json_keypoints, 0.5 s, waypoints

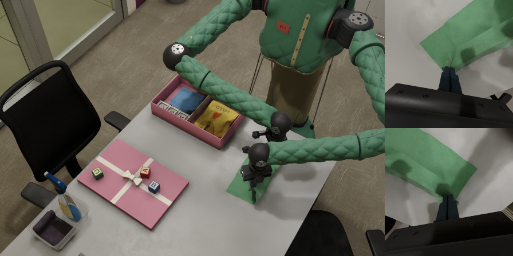R 633 192 842, 0 0 -100, -68 -73 0, 1. L 806 199 843, 0 0 -100, -73 68 0, 2. Base. Camera 1670 474 2324, -51 -34 -79, -56 83 1
{"right": {"points": [633.2, 191.8, 961.6, 640.8, 199.5, 841.6, 626.0, 183.8, 841.6]}, "left": {"points": [806.2, 199.2, 962.5, 798.4, 206.5, 842.5, 814.3, 191.6, 842.6]}, "base": [0.0, 0.0, 0.000]}

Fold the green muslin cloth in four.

{"right": {"points": [636.0, 167.9, 944.6, 642.7, 174.9, 824.6, 629.2, 160.1, 824.7]}, "left": {"points": [810.2, 177.6, 945.8, 802.5, 183.9, 825.8, 817.3, 170.5, 825.8]}, "base": [0.0, 0.2, 0.000]}
